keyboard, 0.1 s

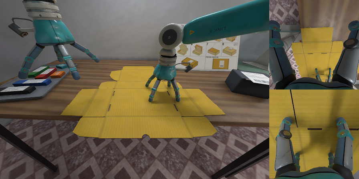R 116 239 336, 0 100 0, -70 0 -72, 126, tips 0 -77 121, 77 0 121, 0 76 122, -77 0 121. L -206 113 274, 0 100 0, -68 0 73, 126, tips 0 95 108, 95 0 108, 0 -95 108, -95 0 108. Base. Head 2 34. Camera 1029, 0 56 83, 100 0 0

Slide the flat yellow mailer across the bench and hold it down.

R> a1 s12 e1 x2 index -1 0 1 middle 0 -1 0
